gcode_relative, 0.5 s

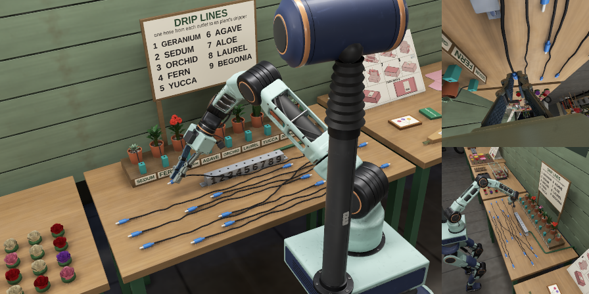R 601 306 92, -1 63 -77, -98 -15 -11, 12. Base. Camera -688 583 984, 81 -28 -52, -37 -93 -8

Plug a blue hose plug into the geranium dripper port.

G91 G1 X21.6 Y-19.3 Z55.5 A-22.4 B-16.6 C22.9 S0.0
